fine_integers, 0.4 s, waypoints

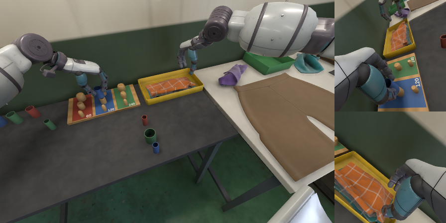R 718 -461 128, 0 0 -100, 100 0 0, 52, tips 21 22 153, 30 94 154, 6 94 154. L 817 -41 99, 2 -3 -100, -17 98 -4, 23, tips 22 -35 153, 30 -77 155, 5 -80 154. Head -32 49. Camera 220 -41 529, 56 -35 -75, -52 -85 0
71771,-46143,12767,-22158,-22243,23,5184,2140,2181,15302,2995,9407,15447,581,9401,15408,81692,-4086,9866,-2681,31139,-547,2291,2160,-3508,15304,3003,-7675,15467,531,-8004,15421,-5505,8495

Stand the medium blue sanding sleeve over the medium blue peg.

71762,-46136,12771,-22157,-22243,24,5215,2131,2210,15300,2990,9367,15444,586,9347,15409,81406,-4141,9073,-2682,31214,-464,798,2243,-4447,15100,2963,-7020,15284,566,-7616,15274,-5502,8494
